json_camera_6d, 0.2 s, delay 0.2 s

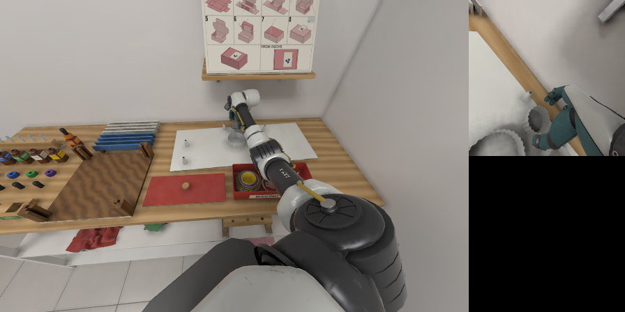R 7 -190 885, -2 66 75, -43 -69 59, 73, tips 15 3 124, 24 91 126, 7 91 126, -10 40 66, -22 39 60. Base. Camera 608, 2 -66 -75
{"arm": {"position": [0.007, -0.190, 0.885], "rotation": [-0.904, 0.312, -0.293, -0.427, -0.688, 0.587], "gripper": 0.073, "thumb": [0.015, 0.003, 0.124], "index": [0.024, 0.091, 0.126], "middle": [0.007, 0.091, 0.126], "ring": [-0.010, 0.040, 0.066], "little": [-0.022, 0.039, 0.060]}, "base": [0.000, 0.000, 0.000]}

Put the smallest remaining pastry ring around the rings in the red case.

{"arm": {"position": [0.006, -0.189, 0.888], "rotation": [-0.907, 0.303, -0.291, -0.420, -0.683, 0.598], "gripper": 0.073, "thumb": [0.015, 0.003, 0.124], "index": [0.024, 0.091, 0.126], "middle": [0.007, 0.091, 0.126], "ring": [-0.010, 0.040, 0.066], "little": [-0.021, 0.039, 0.060]}, "base": [0.000, 0.000, 0.000]}
